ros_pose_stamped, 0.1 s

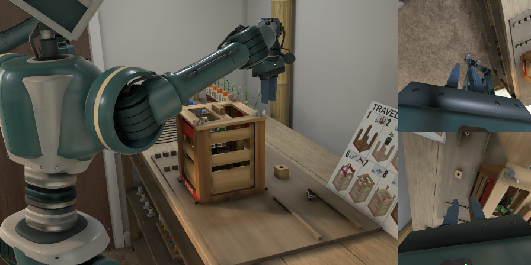R 614 -230 280, 1 1 -100, -100 9 -1, 28. L 315 380 328, 0 -1 -100, 30 -96 0, 22. Base. Camera -556 -861 638, 75 58 -33, 60 -80 -4
right_pose: {position: {x: 0.6141, y: -0.2305, z: 0.2795}, orientation: {x: -0.674, y: 0.738, z: 0.000, w: 0.005}}
right_gripper: {position: 0.0280}
left_pose: {position: {x: 0.3153, y: 0.3799, z: 0.3281}, orientation: {x: 0.989, y: 0.150, z: -0.003, w: 0.002}}
left_gripper: {position: 0.0225}
base: {forward: 0.0000, left: 0.0000, turn_left: 0.000}

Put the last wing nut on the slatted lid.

right_pose: {position: {x: 0.6075, y: -0.2648, z: 0.2595}, orientation: {x: -0.642, y: 0.767, z: 0.000, w: 0.005}}
left_pose: {position: {x: 0.3155, y: 0.3797, z: 0.3282}, orientation: {x: 0.989, y: 0.150, z: -0.003, w: 0.002}}
base: {forward: 0.0000, left: -0.0001, turn_left: 0.000}
